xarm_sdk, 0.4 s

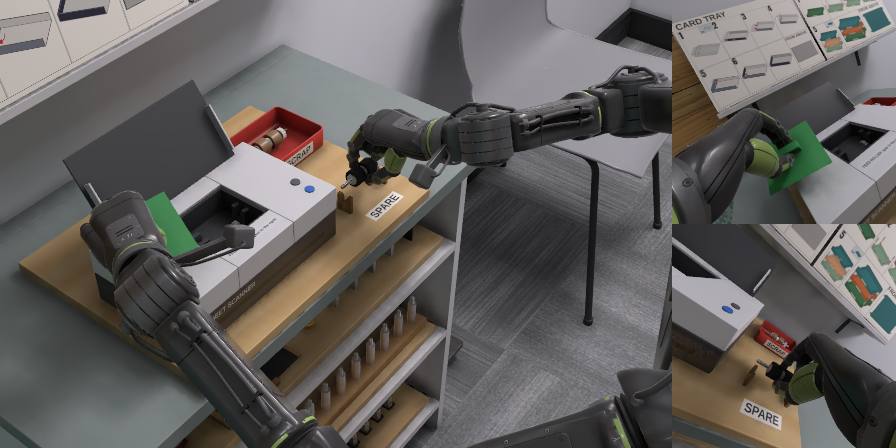R 529 -258 69, 43 -12 -89, 85 -28 45, 6, tips 15 32 124, 15 63 125, 7 44 66, -10 41 58, -21 40 53. L 690 78 172, 28 -53 -80, -70 46 -55, 9, tips 16 -36 124, 23 -60 125, 6 -59 126, -10 -44 56, -22 -42 51. Base. Camera 172 812 952, 26 -70 -66, -94 -35 0
right.set_servo_cartesian([528.6, -257.7, 68.8, 153.5, -1.1, 72.2])
right.set_gripper_position(56)
right.move_thumb(15.0, 32.1, 124.2)
right.move_index(15.4, 63.1, 125.5)
right.move_middle(6.6, 43.7, 65.7)
right.move_ring(-9.5, 40.6, 58.2)
right.move_little(-21.2, 39.9, 53.1)
left.set_servo_cartesian([689.6, 77.6, 171.6, -145.6, -14.0, -132.4])
left.set_gripper_position(80)
left.move_thumb(15.5, -35.6, 124.1)
left.move_index(23.4, -60.0, 124.9)
left.move_middle(6.4, -59.3, 125.6)
left.move_ring(-9.9, -43.8, 56.0)
left.move_little(-21.7, -42.1, 50.9)
base.move(0.0, 0.0, 0.0)

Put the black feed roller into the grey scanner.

right.set_servo_cartesian([544.8, -233.5, 145.8, 150.0, -8.7, 72.1])
right.set_gripper_position(0)
right.move_thumb(16.0, 42.9, 121.0)
right.move_index(17.1, 51.4, 122.1)
right.move_middle(6.6, 44.7, 62.7)
right.move_ring(-10.5, 42.3, 56.0)
right.move_little(-21.2, 40.9, 51.1)
left.set_servo_cartesian([689.5, 77.7, 171.8, -145.5, -14.0, -132.5])
left.set_gripper_position(0)
left.move_thumb(17.4, -51.2, 118.7)
left.move_index(22.4, -52.8, 122.8)
left.move_middle(5.7, -51.6, 122.2)
left.move_ring(-10.1, -43.7, 55.3)
left.move_little(-21.6, -42.1, 50.9)
base.move(-0.2, 0.1, 0.0)
